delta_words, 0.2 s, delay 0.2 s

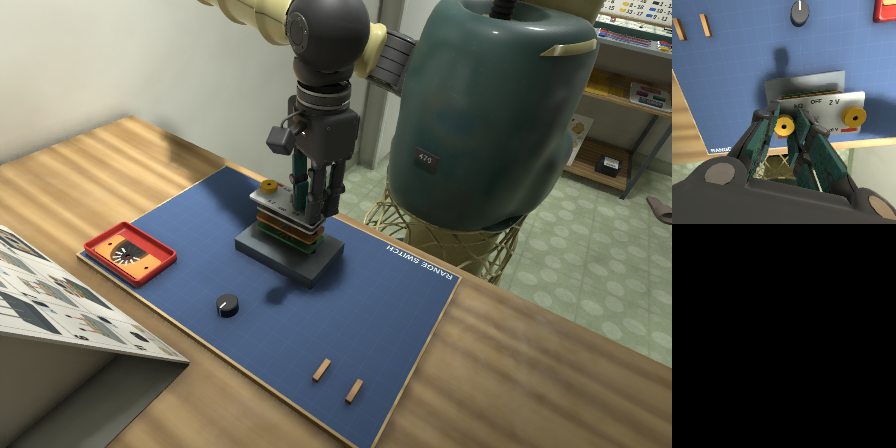R 5 353 454, 0 100 0, -57 0 82, 22. Camera 1291, 6 65 76, 100 -10 0

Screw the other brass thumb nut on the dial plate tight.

R right 1 cw 49 close 22
